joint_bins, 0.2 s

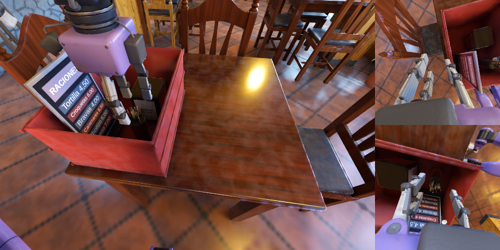R joints 147 32 -87 100 -67 80 6, 441 177 980, 0 0 -100, -100 0 0, 72. L joints 140 120 -78 108 -78 92 -160, 519 457 1121, 39 0 -92, 0 -100 0, 40. Torso joints 319. Camera 207 10 1235, 60 8 -80, 13 -99 0

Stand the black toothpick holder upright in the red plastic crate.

138 134 138 124 140 142 125 143 128 128 128 128 128 128 128 79 128
